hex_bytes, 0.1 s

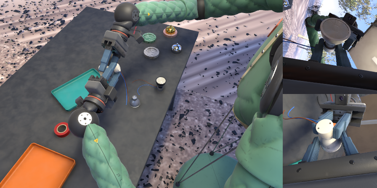R -118 535 546, -33 53 -78, -26 -85 -47, 49. L -87 525 540, 38 -14 92, -32 -95 -1, 27. Camera 816, 0 77 64, 100 0 0

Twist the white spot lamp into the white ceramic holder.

7F780080482880D7DDA5F800800800800800800FFD
